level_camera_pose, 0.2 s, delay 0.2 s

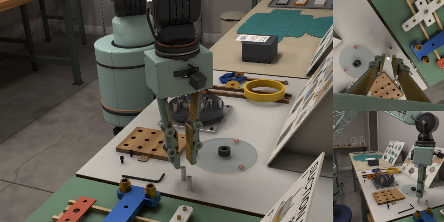R 4 523 860, 0 100 2, -93 0 -36, 26. Base. Camera 1413, -3 43 90, 100 6 0
R501631465500600502407500464026 B500500500

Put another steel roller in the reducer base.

R501633465500600500407500464026
